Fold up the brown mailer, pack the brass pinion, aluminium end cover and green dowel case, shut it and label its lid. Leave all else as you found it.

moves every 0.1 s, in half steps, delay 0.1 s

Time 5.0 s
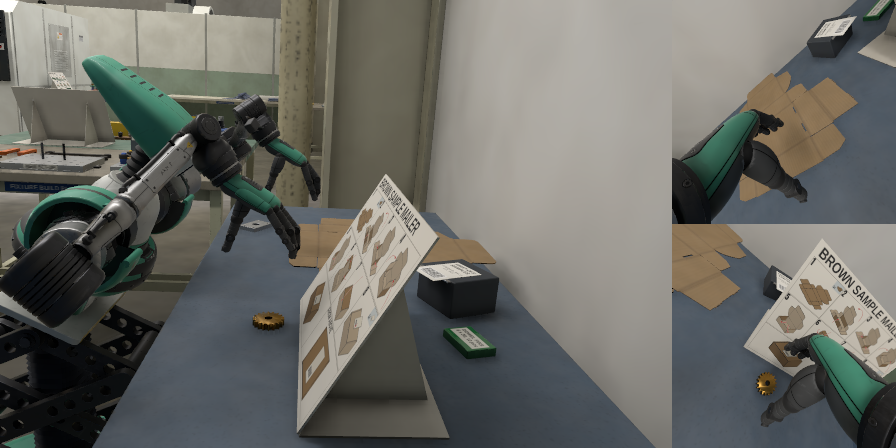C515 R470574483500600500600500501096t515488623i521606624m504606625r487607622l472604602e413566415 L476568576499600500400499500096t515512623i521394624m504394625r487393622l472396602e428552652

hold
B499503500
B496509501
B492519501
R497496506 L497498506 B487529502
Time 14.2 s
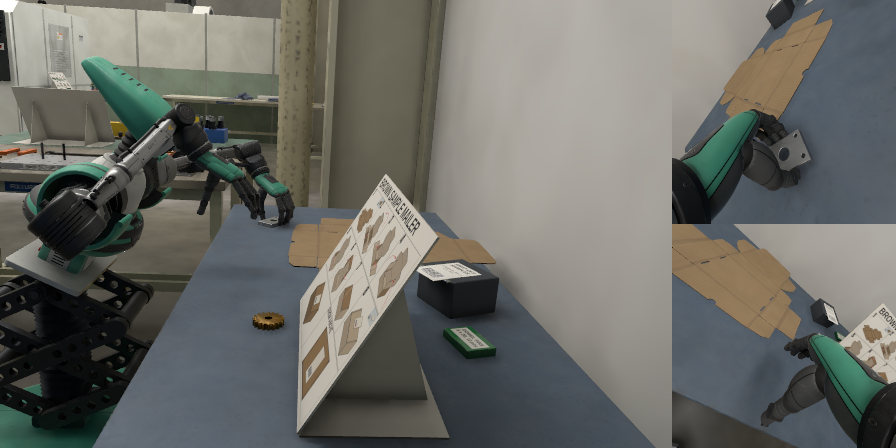C515 R445574547500600500600500504096t515488623i521606624m504606625r487607622l472604602e389566477 L459603645503600498417503555052t515487624i521421625m504420625r488420622l473424609e385572724

Lt500492499i500504499m500499499r500501500
Lt500482497i500510499m500501498r500501499
Lt500478497i500510499m500503499
Lm500504499
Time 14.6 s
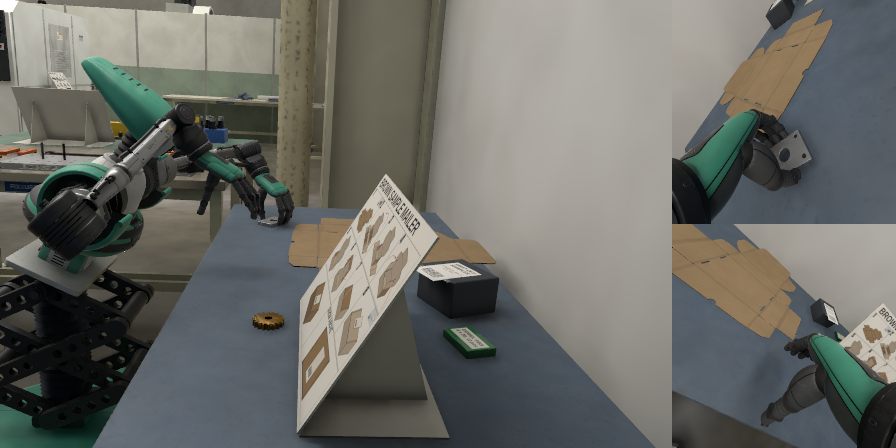C515 R445574547500600500600500504096t515488623i521606624m504606625r487607622l472604602e389566477 L459603645503600498417503555050t516486624i521422625m504421625r487422622l473424609e385572724

L500490500t500479496i499512498m500507499l500502500
L500474500i499513498
L500452500r501502500
L500436500
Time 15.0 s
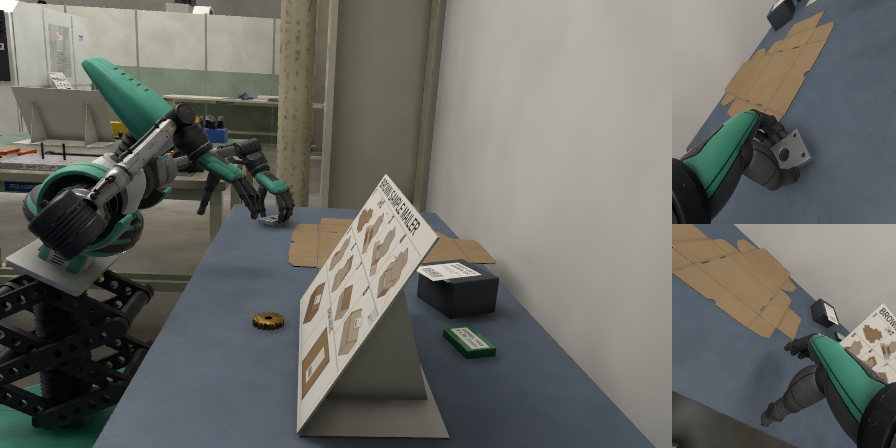C515 R445574547500600500600500504096t515488623i521606624m504606625r487607622l472604602e389566477 L459598645503600498417503555049t516485624i521421625m504421625r487422621l473425609e386571724

L500422500
L500416498
L500434500
L498466500
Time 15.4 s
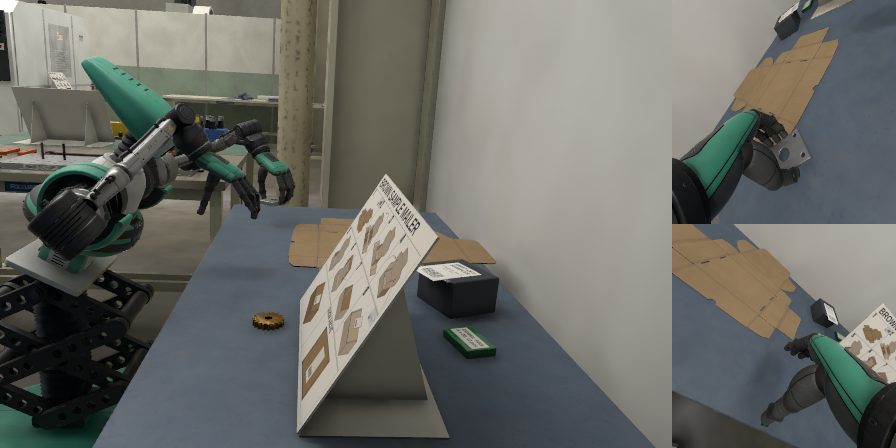C515 R445574547500600500600500504096t515488623i521606624m504606625r487607622l472604602e389566477 L459585645503600498417504555049t516485624i521421625m504421625r488422621l473425609e389568723

hold
hold
Lt499480497r500502500
hold
hold
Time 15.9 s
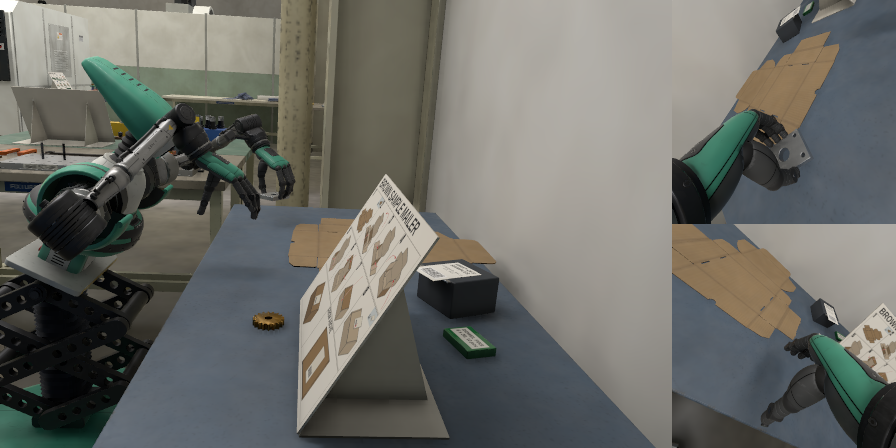C515 R445574547500600500600500504096t515488623i521606624m504606625r487607622l472604602e389566477 L459583645503600498417503555049t516485624i521421625m504421625r488422622l473425609e390567722

L508504528500490500500
L515510565500476500500
L521516595500464500500
L522516601500462500500
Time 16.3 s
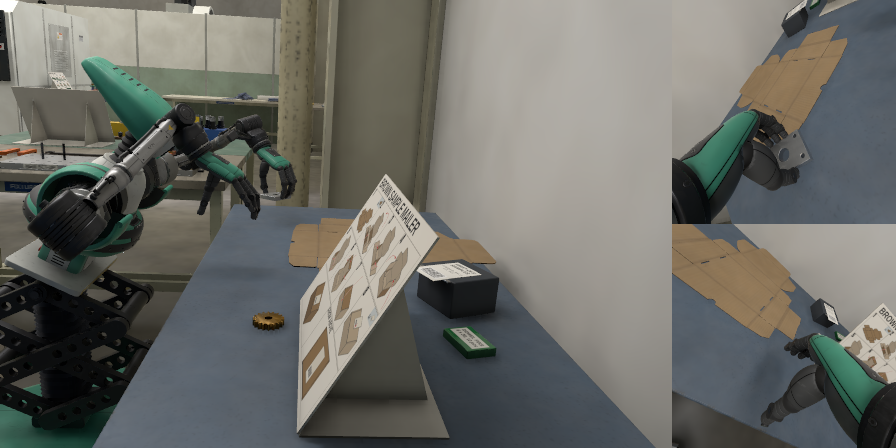C515 R445574547500600500600500504096t515488623i521606624m504606625r487607622l472604602e389566477 L461584653503600498412503547049t514485624i521422625m504421625r488422622l473425609e385569724

L522516601500462500500
L522516601502464500500
L522518601502462500500
L522518599502462498500
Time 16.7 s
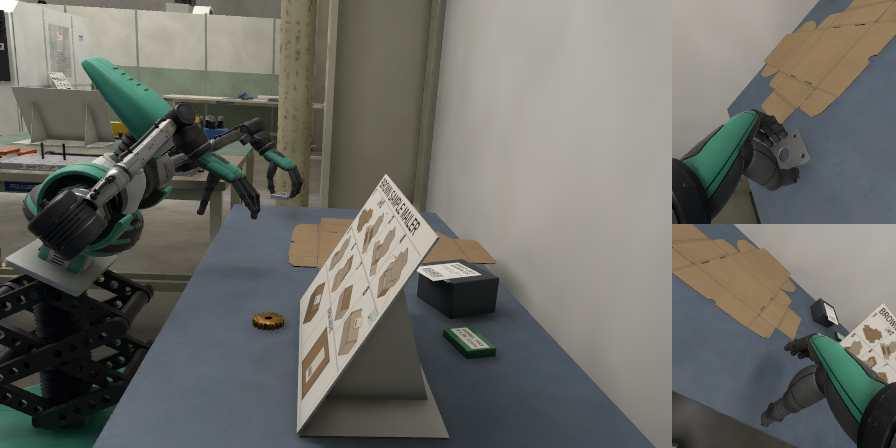C515 R445574547500600500600500504096t515488623i521606624m504606625r487607622l472604602e389566477 L465587671503600499403503525049t514485624i521422625m504421625r488422622l473425609e378571727

L516538576502472498500
L509562542502484498500
L502570514
L499554504t501481497i500511499m501506499r500502500
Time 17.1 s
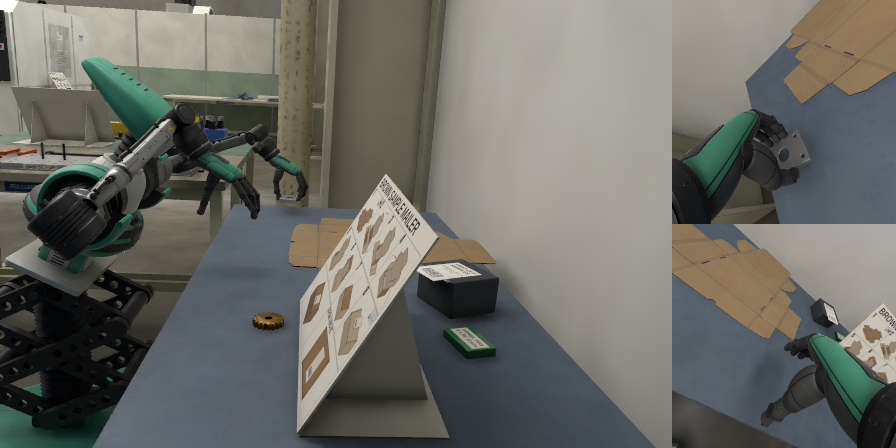C515 R445574547500600500600500504096t515488623i521606624m504606625r487607622l472604602e389566477 L469597686504600500400504505049t514485624i521422625m504421625r488422622l473425609e371574728

L498530500500500500500t500491499i500505500m500503500r500501500
Lt500501500i500499500m500499500r500499500
Lt500501500r500499500l500499500
Lt500502500i500498500m500498500r500498500l500498500
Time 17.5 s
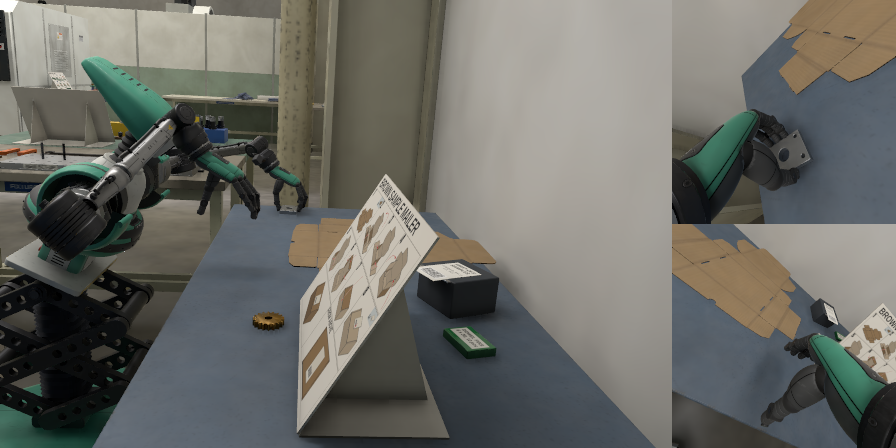C515 R444574547500600500600500504096t515488623i521606624m504606625r487607622l472604602e389566477 L469602686504600500400504505050t514486624i521421625m504420626r488422622l473425609e370574728

Lt500502500i500498500m500498500r500498500l500496500
Lt500504500i500496500m500496500r500496500l500495500
Lt501510500i500492500m500492500r500491500l500486500
Lt501510500i500494500m500494500
Lt501509500i500496500r500495500
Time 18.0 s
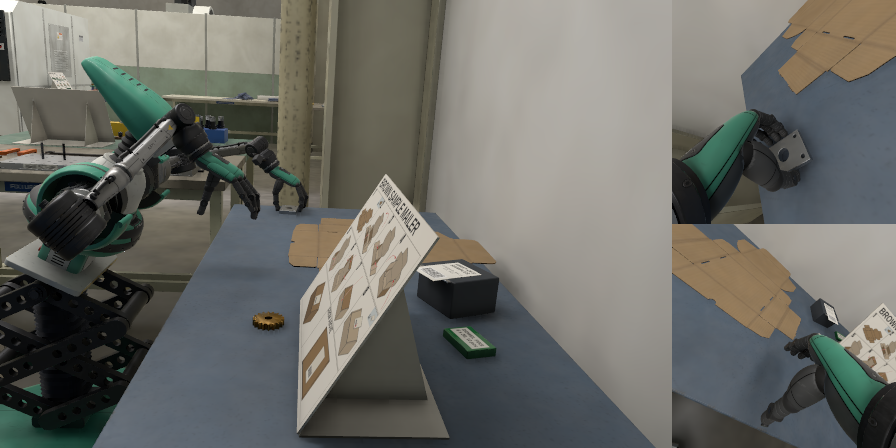C515 R445574547500600500600500504096t515488623i521606624m504606625r487607622l472604602e389566477 L469603686503600500400503505064t515493625i521414625m504414626r488414622l472413610e370574728

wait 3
Lt500499500
Lt500498500
Lt500497500
L500490500t500497499
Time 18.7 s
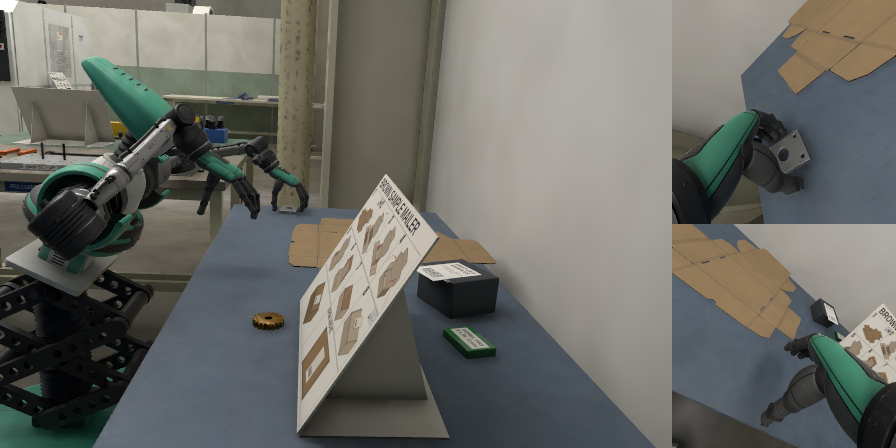C515 R445574547500600500600500504096t515488623i521606624m504606625r487607622l472604602e389566477 L469603686503600500400503505071t515498624i521412625m504412626r488411622l473411609e370574728

L500458500t500497499
L500428500t500498500
L500410500e525480498
L500420500e525478498
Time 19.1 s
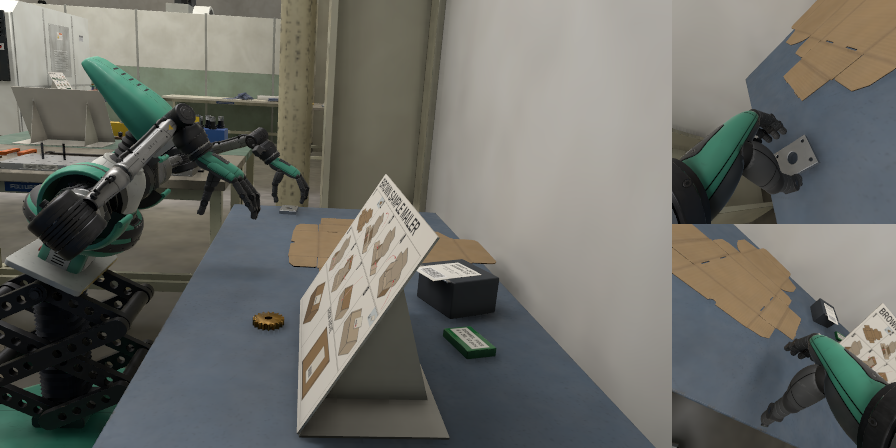C515 R445574547500600500600500504096t515488623i521606624m504606625r487607622l472604602e389566477 L469593686504600500400504505068t515495624i521412625m504412626r488411622l473411609e372573728

L500450500
hold
hold
hold
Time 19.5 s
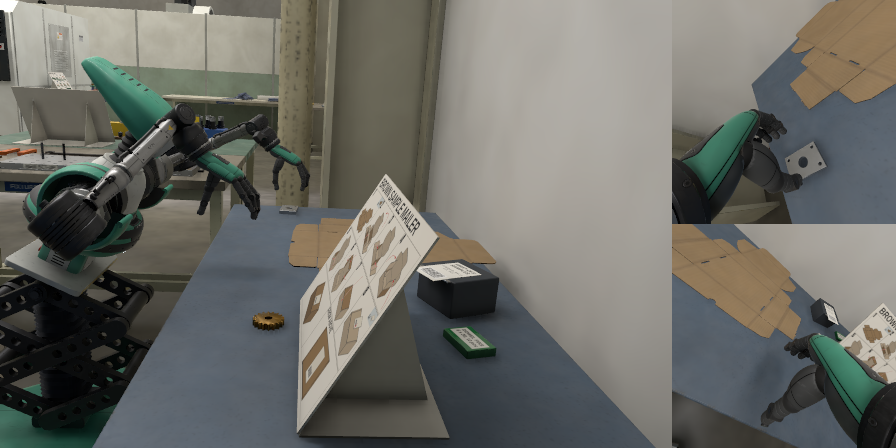C515 R445574547500600500600500504096t515488623i521606624m504606625r487607622l472604602e389566477 L469585686504600500400504505068t515495624i521412625m504412626r488411622l473411609e375571727

R541504497500498502500 L531500485500502502500t500501500i500499500m500499500r500499500l500498499
R584508494 L561500472499502504500t500506500i500494500m500494500r500494500l499493497
R613514492499496504500 L583504463501504506500t500512500i500488500m500488500r500488500l500492497
R613516492499496504500 L583504463501502506500t500516499i500488500m500484500r500485500l499487494
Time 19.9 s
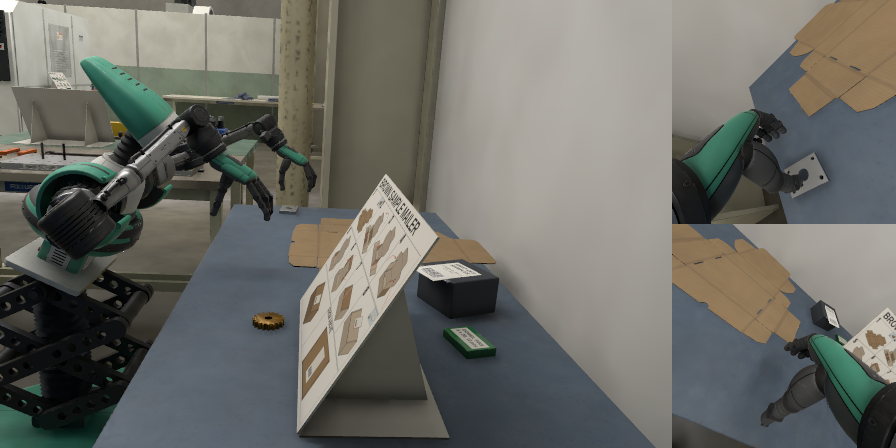C515 R455575546498600500600502505096t515488623i521606624m504606625r487607622l472604602e393566478 L476585683502600500400502506074t515498624i521408626m504408626r487408622l473410609e382570726

R609512492499496504500e550498527 L579500464501502504500i500491500m500488500r500491500
R607512491500496502500e550496531 L577498464501502504500i500494499r500493500l499493496
R609510492498496502500e549496533 L579500464501504504500l499494497
R611514492498496502500 L579500464501504504500l499494497
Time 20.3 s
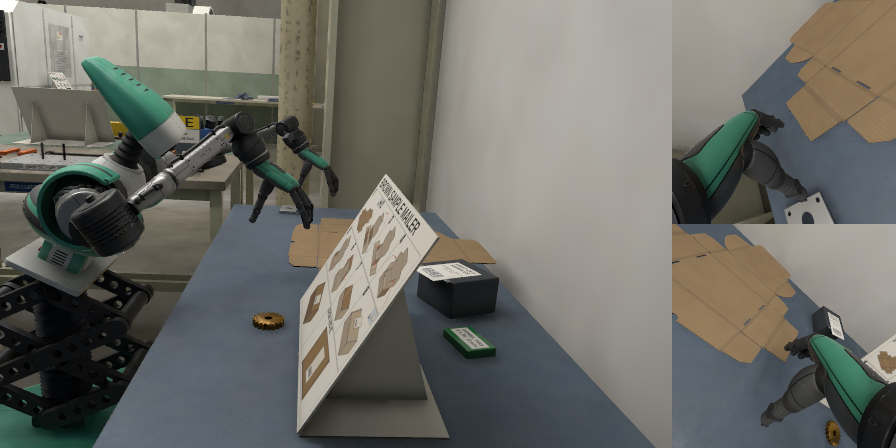C515 R476577545495600500600505508096t515488623i521606624m504606625r487607622l472604602e403566484 L492585676497600501400497508096t515512623i521396625m503394626r487394622l473401605e398567718

R611512492500496502500 L579502464e568484442
R609512492500496502500 L579502464500502502500e563482438
R609512492500496502500 L579500464499504504500
R609510492498496500500 L581500465501504504500
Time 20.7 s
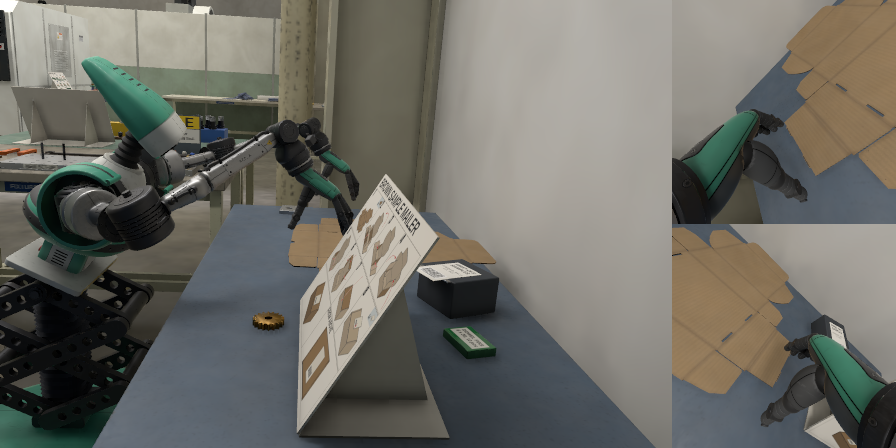C515 R501580543491600499599509512096t515488623i521606624m504606625r487607622l472604602e417564495 L510585667493600500401493511096t515512623i521395624m503394626r487393622l472396602e416563702

R611512492498496502500 L581500465501502504500
R609512494500496502500 L577504466501502504500
R590522495 L553516476
R568532495498498498500 L528534488
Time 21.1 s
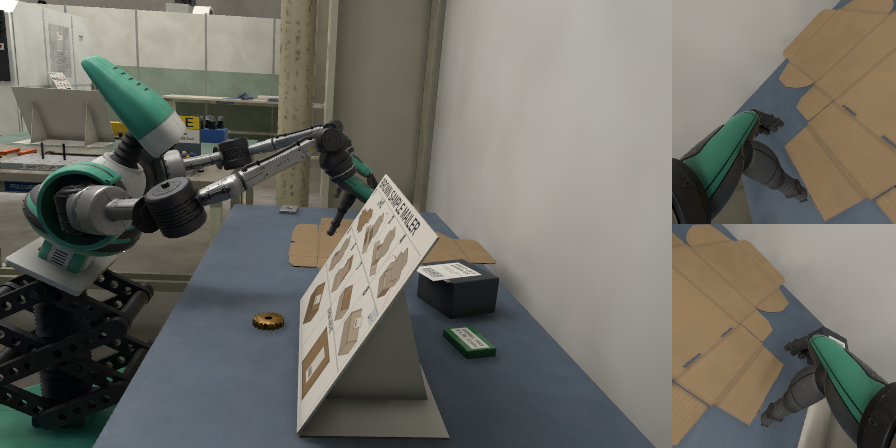C515 R522583542489599499598511514096t515488623i521606624m504606625r487607622l472604602e429563512 L524587661489599501402489513096t515512623i521394624m504394626r487393622l472396602e427561682

R537546496 L510546500
R516554501 L502548500
R502542498e499516484 L500532502
R500518498
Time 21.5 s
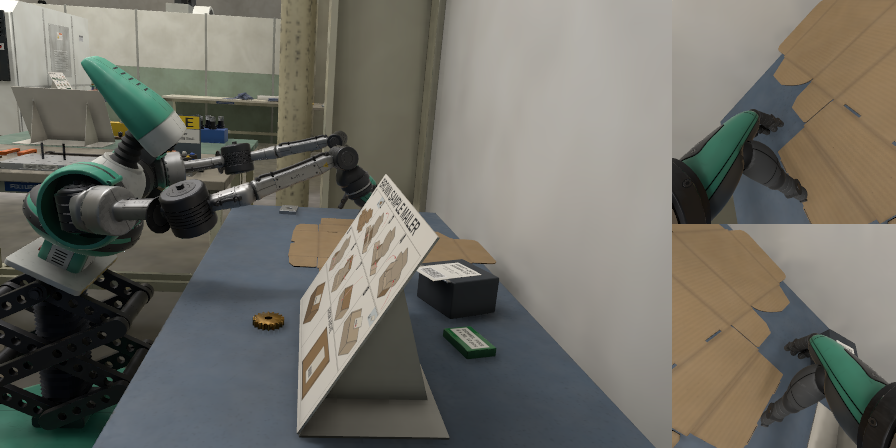C515 R527592542489599498598511515096t515488623i521606624m504606625r487607622l472604602e431565515 L526595661489599501401489513096t515512623i521394624m504394626r487393622l472396602e428565683

hold
L498496500
hold
hold
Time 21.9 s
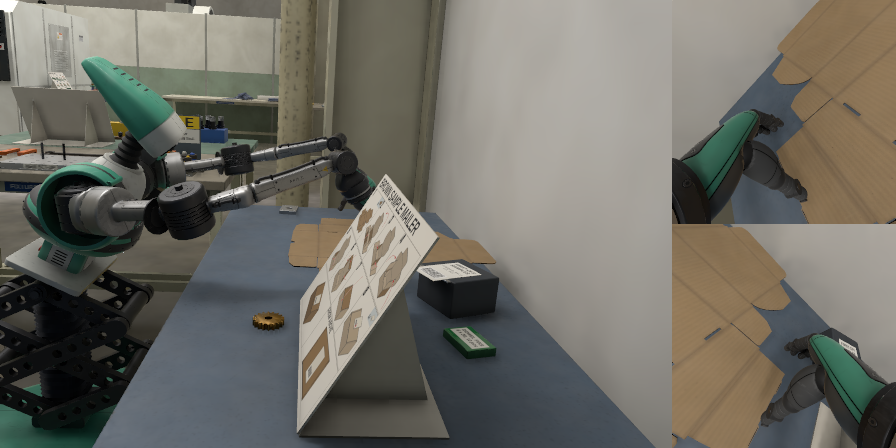C515 R527593542490599498598510515096t515488623i521606624m504606625r487607622l472604602e430566514 L526596661490599501401490513096t515512623i521394624m504394626r487393622l472396602e427566684

hold
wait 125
R498500500
R498512502 L498506500
R499526504 L498516500
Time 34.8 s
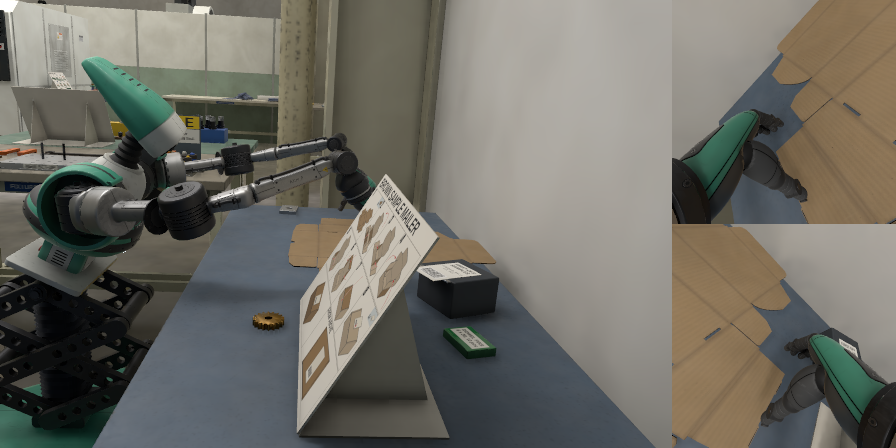C515 R527593542490599498598510515096t515488623i521606624m504606625r487607622l472604602e430566514 L526596661490599501401490513096t515512623i521394624m504394626r487393622l472396602e427566684

R499534506 L500522502
R499534508 L500522502
R499534506 L498518502
R499532506 L498518500
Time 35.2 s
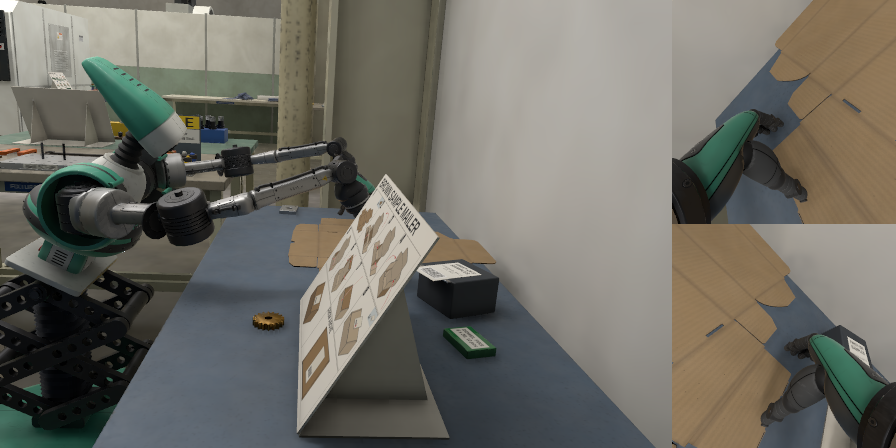C515 R526599542490599498598510514096t515488623i521606624m504606625r487607622l472604602e430569512 L526600661490599501401490513096t515512623i521394624m504394626r487393622l472396602e427568685

R499522504 L500514502
R498512502 L498512500
R489510504 L488510496m501499500
R480508509 L479506490
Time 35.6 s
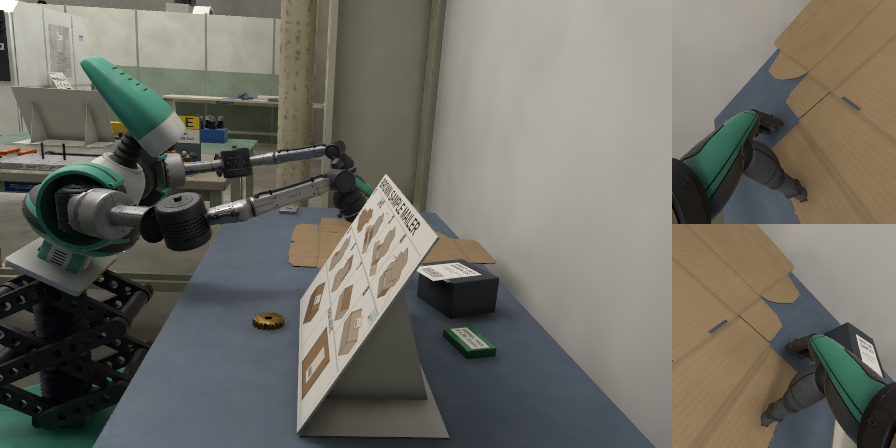C515 R526603543491600498599509514096t515488623i521606624m504607625r487607622l472604602e430571511 L525601661491600501401491513096t515512623i521394624m503394625r487393622l472396602e427569686

R473504514 L474506488
R467504513m502495502 L470504487
R452502508499498504500 L451502490m501504501
R433502501499496504500m501494502 L430502494m501505501
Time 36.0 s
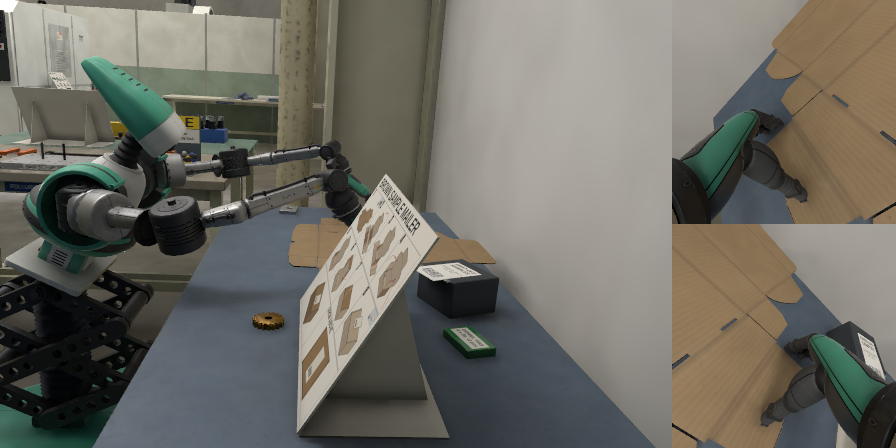C515 R521603546492600498599508514096t515488623i521606624m504610625r487607622l472604602e426573505 L520601659491600501401491512096t515512623i521394624m504390624r487393622l472396602e423570694

R421502499 L417500498499498504500m501506501
R419500499501496504500m500494501 L415498498
R419500499 L417496496499496504500m500504501
R419498497 L417498496
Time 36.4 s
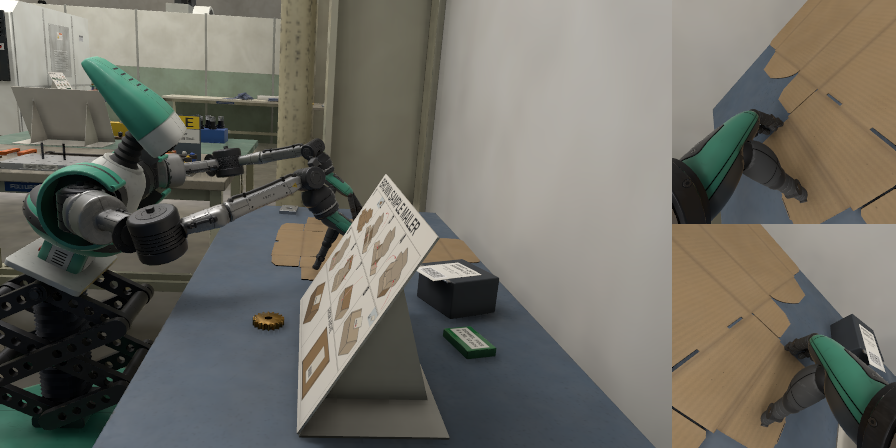C515 R508603546492600498598508516096t515488623i521606624m504607626r487607622l472604602e420574496 L506601658491600501401491511096t515512623i521394624m505394625r487393622l472396602e416571703

R419498497 L417498496
R421498497499498504500 L417498496
R421498497 L417498496m500501501
R421498497m500499500 L417498496
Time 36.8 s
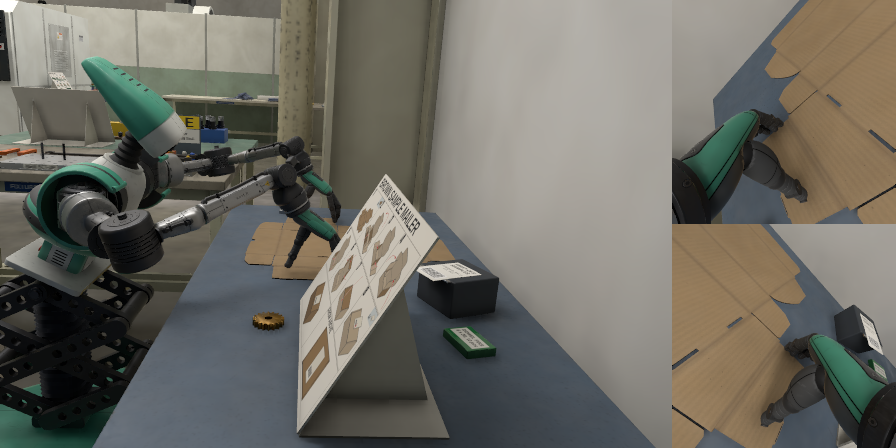C515 R490602545491600498598509518096t515488623i521606624m504604626r487607622l472604602e408575486 L488601657490600501401490510096t515512623i521394624m504396626r487393622l472396602e405573714

R421500497 L417498496m500499500
R421498497m500500499 L417498496
R421498497m500501500 L419500497
R423498497m500501500 L419500497m499500500
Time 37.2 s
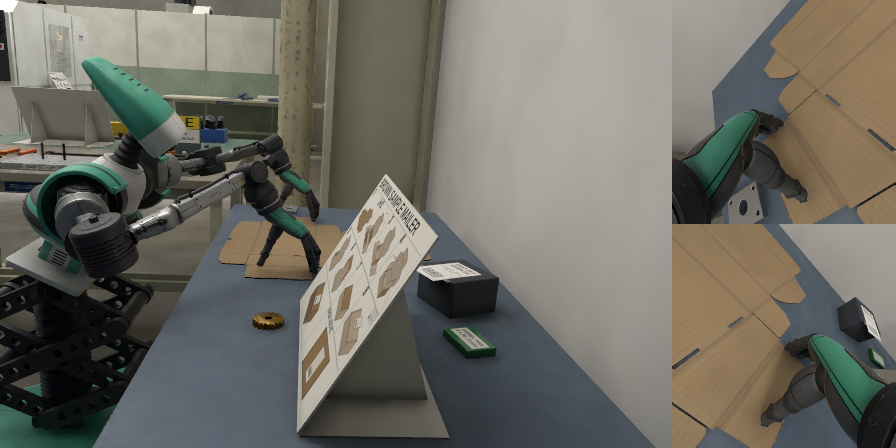C515 R476602544491600498598510518096t515488623i521606624m504604625r487607622l472604602e401575481 L473601657490599502401490510096t515512623i521394624m504394626r487393622l472396602e397573719

R423502497m500501500 L417502496
R421504497m500501500 L417502496
R421504497 L417504496
R425504498502500502500 L423502497498500502500m501501500
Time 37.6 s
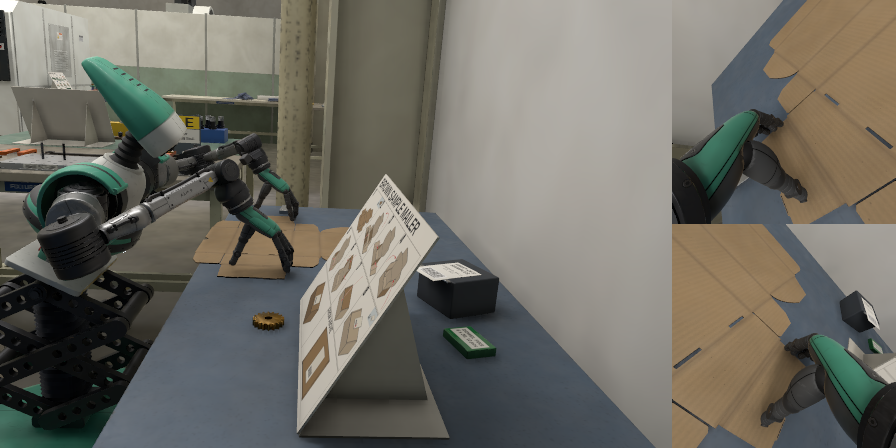C515 R461602544491600498598510518096t515488623i521606624m504607625r487607622l472604602e390575476 L457601656490600502401490510096t515512623i521394624m503393625r487393622l472396602e387574724

R452504498m500498501 L450502498
Rm500497501 L480500499500500502500m501502500
hold
Rm500496501
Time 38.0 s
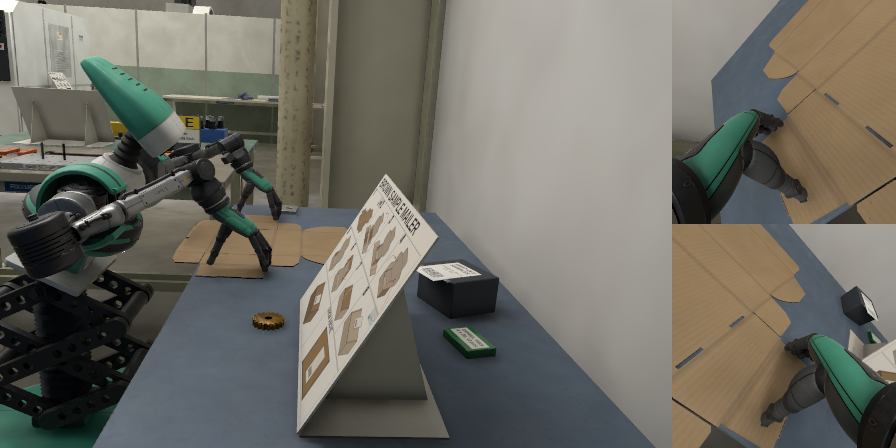C515 R451602543491600498598509518096t515488623i521606624m504609625r487607622l472604602e381574474 L446601656490600501401490510096t515512623i521394624m504393625r487393622l472396602e380573726

hold
B496500500
B485500500
Rm501496501 B474499500
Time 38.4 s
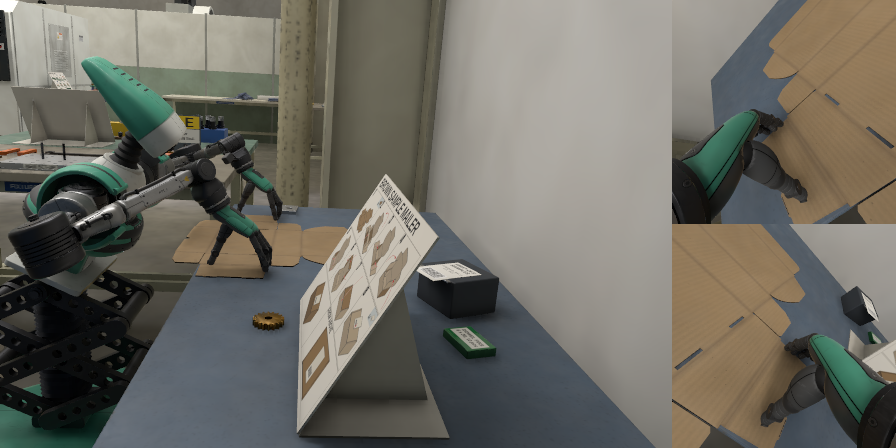C515 R451602543491600498598509518096t515488623i521606624m504608625r487607622l472604602e381574474 L447601656490599501401490510096t515512623i521394624m504394625r487393622l472396602e380573726

B471499500
Rm501493502 Lm500504501 B481499500
Rm500495501
Lm500499500
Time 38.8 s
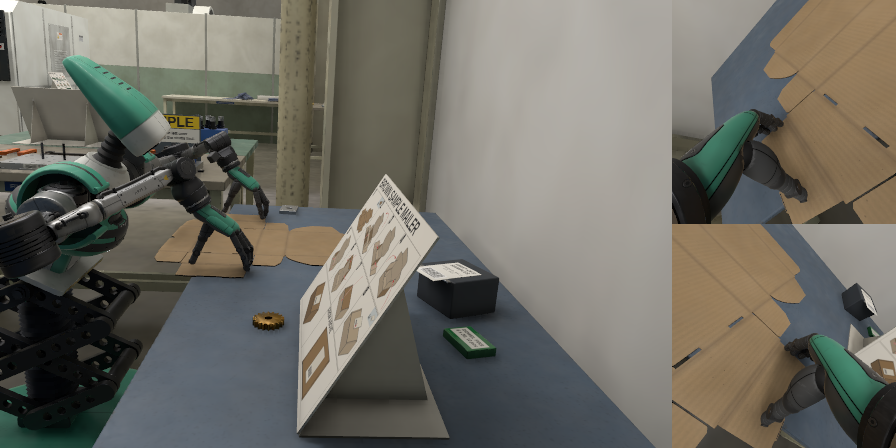C515 R440602543491600498598509518096t515488623i521606624m504605626r487607622l472604602e371574473 L436601655490600501401490510096t515512623i521394624m504394625r487393622l472396602e370573725

Rm500501500 Lm500499500
R498504500m500506500 Lm500495500
Rm500507500 Lm499495500
Rm500507500 Lm499496500
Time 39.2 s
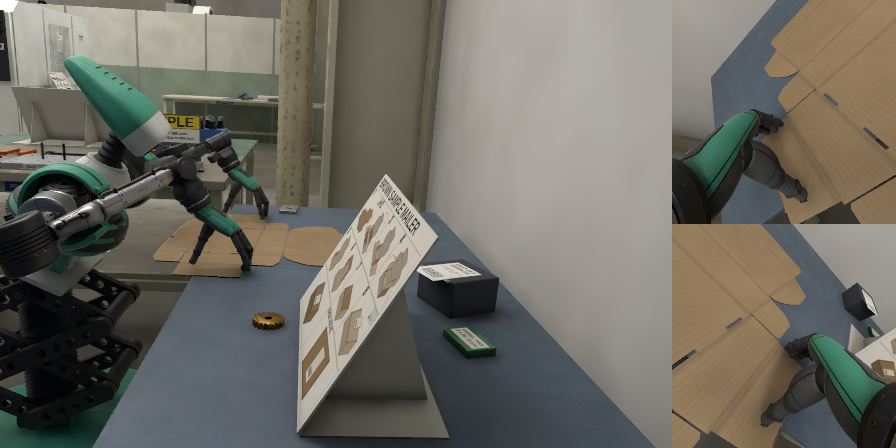C515 R441602543491600498598509518096t515488623i521606624m504601626r487607622l472604602e372574473 L437601655490600501401490510096t515512623i521394624m504396625r487393622l472396602e370573725

Rm500507500 Lm499496500
Rm500508499 Lm500495500
Rm499508499
Rm500507499
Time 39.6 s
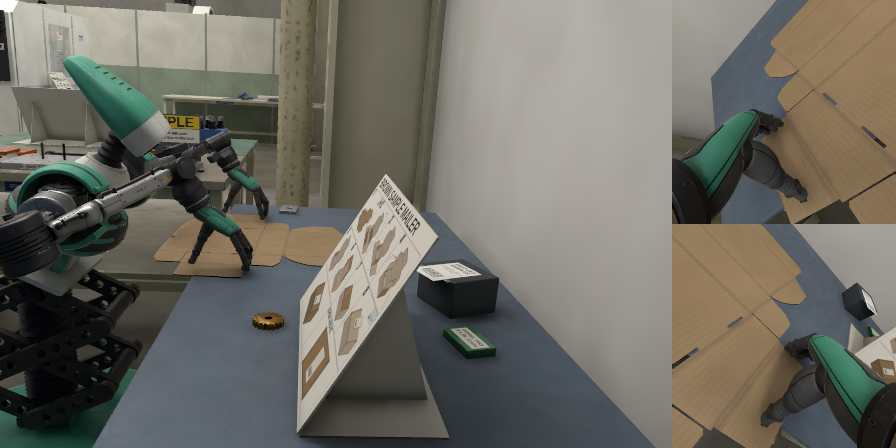C515 R441602543491600498598509518096t515488623i521606624m504605625r487607622l472604602e371574473 L437601655490600501401490510096t515512623i521394624m504394626r487393622l472396602e370573725

R502500500500500500500 L502500500500500500500m500497499
R502498500
R500490500e500494500 L500490500e500496498
R498478500500500500500m500501500e498482502 L498476500500500500500m500501500e498486498
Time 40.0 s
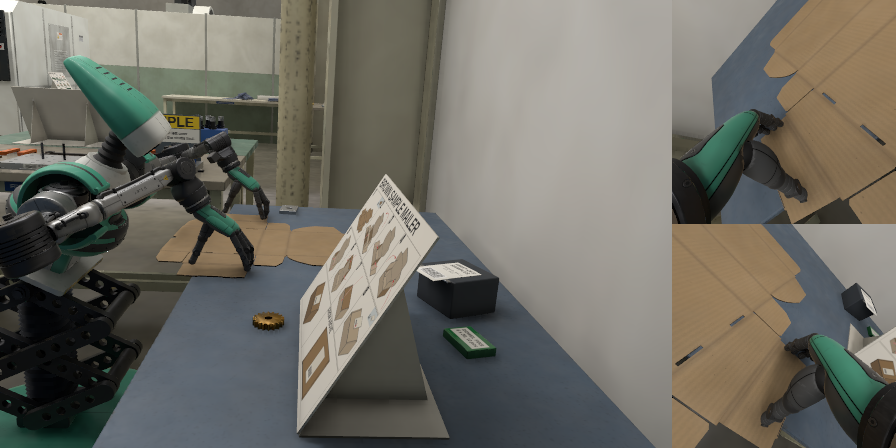C515 R441602543491600498598509517096t515488623i521606624m504610625r487607622l472604602e371574473 L437601655491600501401491510096t515512623i521394624m504391625r487393622l472396602e370573726

R498464500m500497500e496468501 L496464499m500502500e496474497
R498454500500500498500m500496500e495460503 L496456499500500498500e495464495
R498448500e497458504 L498450500m500502501e495462495
R500444500e497456504 L500444500e495458493
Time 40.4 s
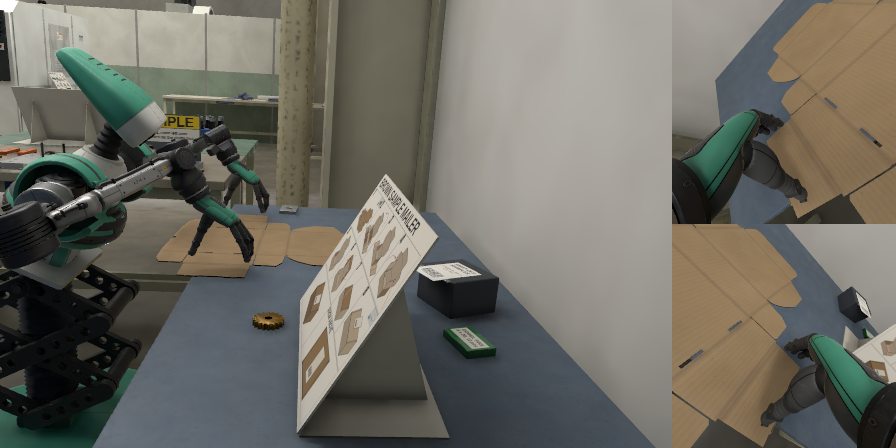C515 R441596543492600498598509518096t515488623i521606624m504608625r487607622l472604602e371569473 L436595655491600501401491510096t515512623i521394624m504392625r487393622l472396602e370569725

R498446500e495452505 L500446500e493454493
R498450500e493450505 L500450502e491450494
R500454500e493452505 L498454500e491454494
R500456500e493452505 L500456500e491454494
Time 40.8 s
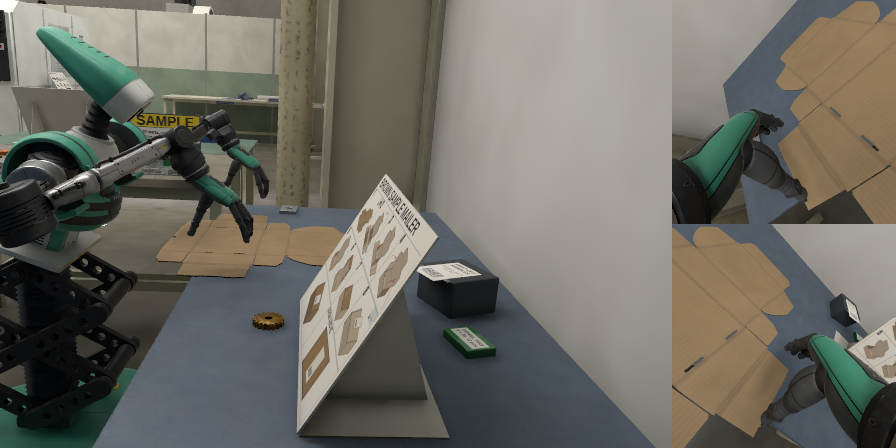C515 R440584543492600499598508518096t515488623i521606624m504607625r487607622l472604602e370559474 L436583655491600501401491510096t515512623i521394624m504394626r487393622l472396602e369560724

R500454500e493452505 L500454500e491452494
R500458500e493454505 L500458500e491454494
R500456500e495456505 L498458500e491458494
R500454500e495456505 L500456500e491458494
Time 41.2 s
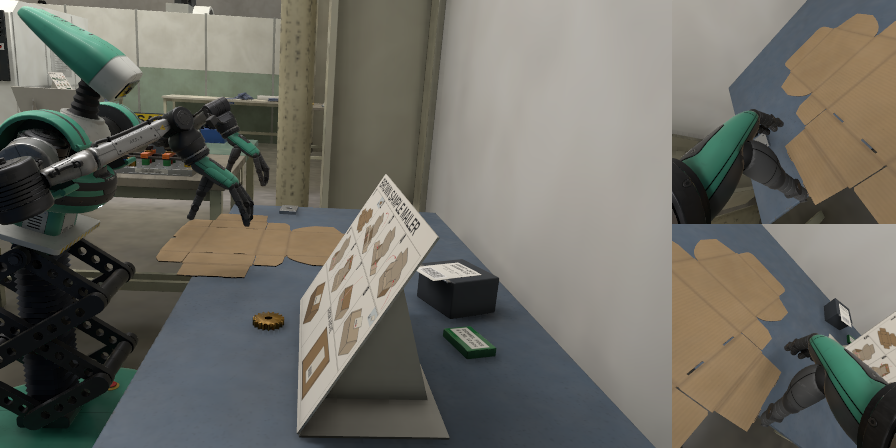C515 R440574543492600499598508518096t515488623i521606624m504607625r487607622l472604602e369548475 L436573655491600501401491510096t515512623i521394624m504394626r487393622l472396602e367549722

R500456500e495458505 L500456500e491458494
R500458500e495458505 L500456500e491458494
R500456498e495458505 L500456500e493458493
R500458500e495460505 L500460500e493460493
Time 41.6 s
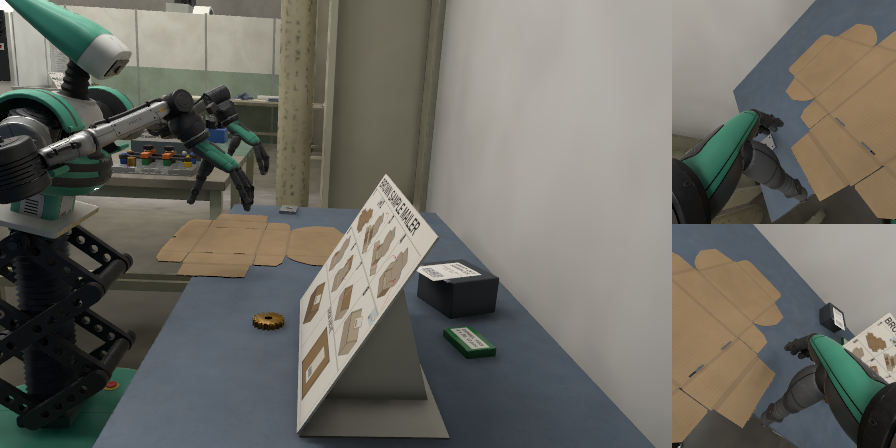C515 R440565543492600499598508518096t515488623i521606624m504607625r487607622l472604602e368539476 L436564655491600501401491510096t515512623i521394624m504394626r487393622l472396602e365540721

R500458500e497462506 L500460500e493462493
R500462500e497462506 L500462500e493462493
R500460500e497464506 L500460500e495464493
R500464500e499466508 L500462500e495466493
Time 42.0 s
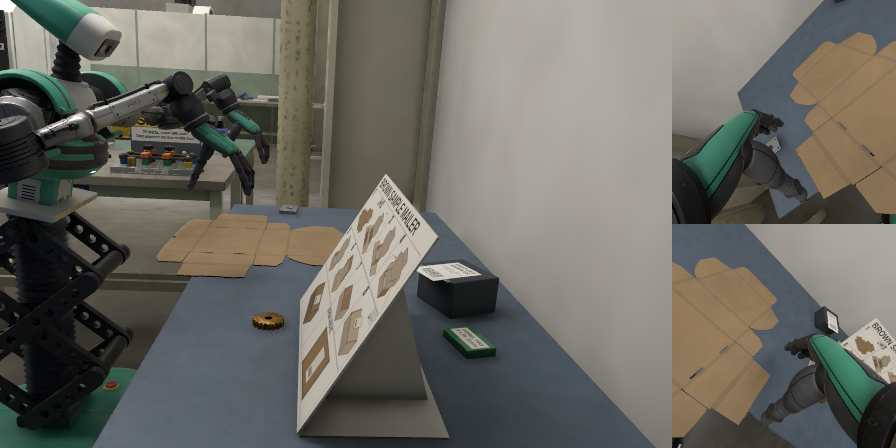C515 R440557543492600499598508518096t515488623i521606624m504607625r487607622l472604602e367532478 L436556655491600501401491510096t515512623i521394624m504394626r487393622l472396602e364533719

R502460500e499466508 L502460500e497468491
R502462500500500502500e499466508 L500462500500500502500e497468491
R500462500e499466508 L500464500e497468491
R500470500e497470508 L500470502e495472491
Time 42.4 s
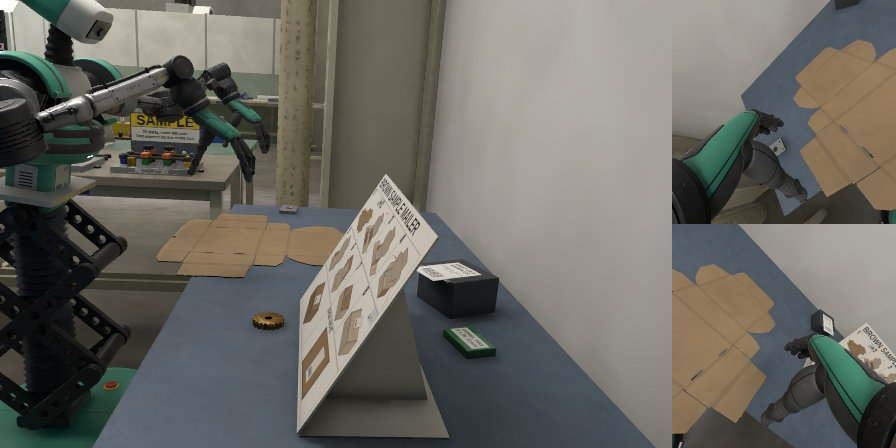C515 R441550543491600499598509517096t515488623i521606624m504607625r487607622l472604602e366525479 L437549655491600501401491510096t515512623i521394624m504394626r487393622l472396602e363526718

R500480500e495480507 L500480500e495480493
Re497494506 Le497494493
hold
hold
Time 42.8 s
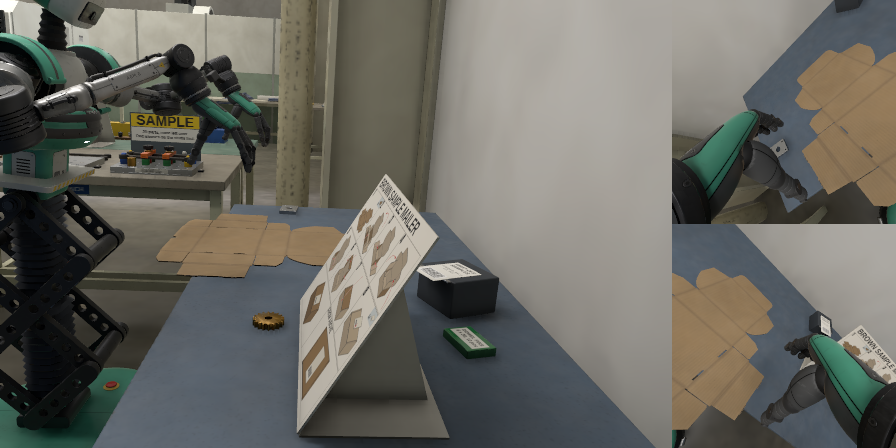C515 R441546543491600499598509517096t515488623i521606624m504607625r487607622l472604602e366523480 L437545655491600501401490510096t515512623i521394624m504394626r487393622l472396602e362524717

L502496500500500500500
hold
hold
Rt501501500i500501500
